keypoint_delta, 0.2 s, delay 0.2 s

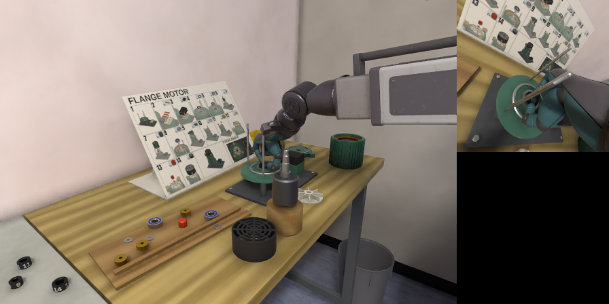R 93 306 745, 1 100 5, -47 -4 88, 6, tips 17 30 104, 17 69 105, 6 33 72, -8 28 67, -17 31 59. Base. Camera 1194, -1 33 94, 100 4 0

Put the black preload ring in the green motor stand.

R501505500496500504501501493t500502499i500497499m500500501r500500499l500500501 B500500500
